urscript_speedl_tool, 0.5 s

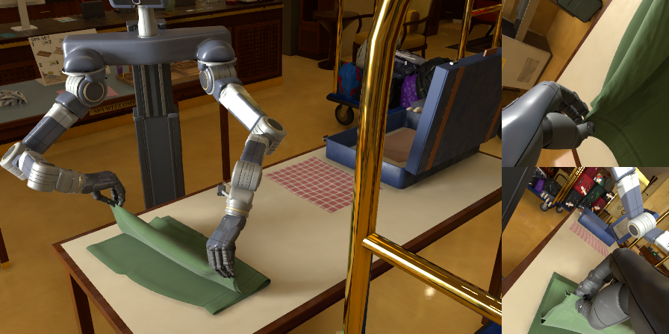R -409 730 1313, 32 91 25, 72 -40 56, 0, tips 13 35 123, 21 46 124, 5 48 126, -13 47 121, -28 49 109. L -67 781 1043, 25 95 -17, 79 -10 61, 0, tips 18 -48 123, 20 -66 124, 3 -60 126, -12 -58 122, -28 -61 109. Base. Camera 866, -1 43 90, 100 2 0

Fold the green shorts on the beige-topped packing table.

speedl(in_tool([0.000, 0.130, -0.046, 0.13, 0.00, 0.02]), a=5) # right
rq_move(255) # right
set_thumb([0.000, 0.000, 0.000]) # right
set_index([0.000, 0.000, 0.000]) # right
set_middle([0.000, 0.000, 0.000]) # right
set_ring([0.000, 0.000, 0.000]) # right
set_little([0.000, 0.000, 0.000]) # right
speedl(in_tool([-0.012, 0.056, -0.031, 0.05, 0.10, 0.00]), a=5) # left
rq_move(255) # left
set_thumb([0.000, 0.000, 0.000]) # left
set_index([0.000, 0.000, 0.000]) # left
set_middle([0.000, 0.000, 0.000]) # left
set_ring([0.000, 0.000, 0.000]) # left
set_little([0.000, 0.000, 0.000]) # left
set_base([0.000, 0.000, 0.000])
